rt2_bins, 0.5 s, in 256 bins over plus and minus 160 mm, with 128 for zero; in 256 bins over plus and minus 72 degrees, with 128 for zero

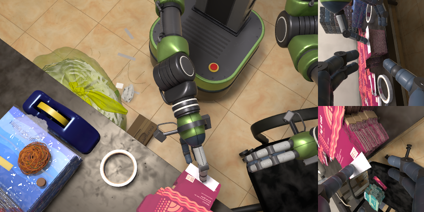R 685 327 61, 39 54 -74, -44 -60 -67, 55, tips 0 -37 146, 12 35 146, -12 36 146. L 610 428 100, 77 -56 -31, -25 17 -95, 39, tips 0 29 145, 12 -27 146, -12 -27 147. Camera 842 321 836, -27 -20 -94, -60 80 1

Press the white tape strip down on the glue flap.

0 128 128 138 128 128 128 143 128 128 128 128 128 128 128 128 128 128 128 128 128 128 128 176 128 128 128 128 128 128 128 128 128
